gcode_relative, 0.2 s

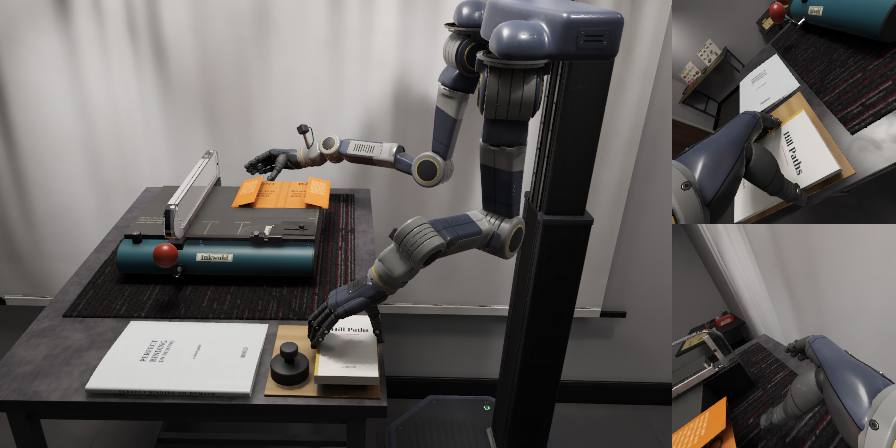R 637 -326 82, 74 40 -54, 55 -82 15, 96, tips 15 -12 123, 21 106 124, 4 106 125, -13 107 122, -28 104 102. L 369 384 36, 2 0 -100, -100 0 -2, 96, tips 14 13 123, 21 -108 123, 4 -106 124, -12 -106 122, -28 -102 103. Base. Camera 366 1278 690, 2 -90 -43, -100 -3 0

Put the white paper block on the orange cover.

T2 G91 G1 X-0.1 Y-0.3 Z15.5 A0.0 B0.0 C0.0 S89.5
